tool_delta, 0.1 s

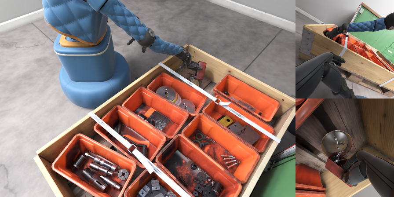R 367 808 861, 93 28 -23, -10 80 59, 0, tips 17 40 123, 24 54 124, 6 52 124, -13 51 121. L -84 754 1037, -42 44 -79, -90 -13 41, 96, tips 17 13 122, 29 -106 123, 6 -107 125, -18 -107 121. Camera 965, 0 80 60, 100 0 0

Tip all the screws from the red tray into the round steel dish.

R494506494503487491500t502523490i499483492m500489493r500498499 L500500500
